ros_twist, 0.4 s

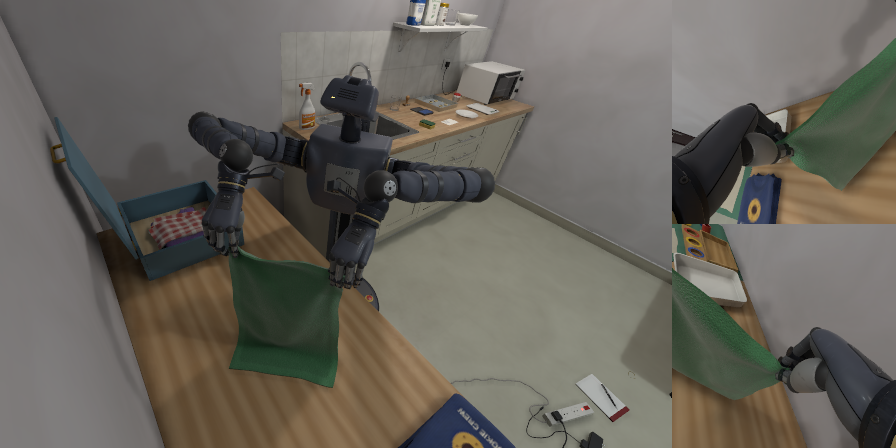R 639 -128 1159, 12 4 -99, 98 17 13, 0, tips 14 44 124, 22 52 126, 2 50 125, -13 47 121, -27 49 110. L 639 129 1160, 13 -4 -99, -97 21 -13, 0, tips 15 -42 126, 22 -55 127, 4 -48 125, -13 -47 122, -28 -49 110. Base. Camera 1109 212 1690, -77 -17 -62, -28 96 9

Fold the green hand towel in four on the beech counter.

right_twist: {linear: {x: -0.066, y: 0.001, z: -0.062}, angular: {x: -0.02, y: 0.14, z: 0.00}}
right_gripper: {position: 0.000}
right_thumb: {thumb_x: 0.000, thumb_y: 0.000, thumb_z: 0.000}
right_index: {index_x: 0.000, index_y: 0.000, index_z: 0.000}
right_middle: {middle_x: 0.000, middle_y: 0.000, middle_z: 0.000}
right_ring: {ring_x: 0.000, ring_y: 0.000, ring_z: 0.000}
right_little: {little_x: 0.000, little_y: 0.000, little_z: 0.000}
left_twist: {linear: {x: -0.066, y: 0.001, z: -0.063}, angular: {x: 0.01, y: 0.16, z: 0.00}}
left_gripper: {position: 0.000}
left_thumb: {thumb_x: 0.000, thumb_y: 0.000, thumb_z: 0.000}
left_index: {index_x: 0.000, index_y: 0.000, index_z: 0.000}
left_middle: {middle_x: 0.000, middle_y: 0.000, middle_z: 0.000}
left_ring: {ring_x: 0.000, ring_y: 0.000, ring_z: 0.000}
left_little: {little_x: 0.000, little_y: 0.000, little_z: 0.000}
cmd_vel: {linear: {x: 0.000, y: 0.000}, angular: {z: 0.000}}
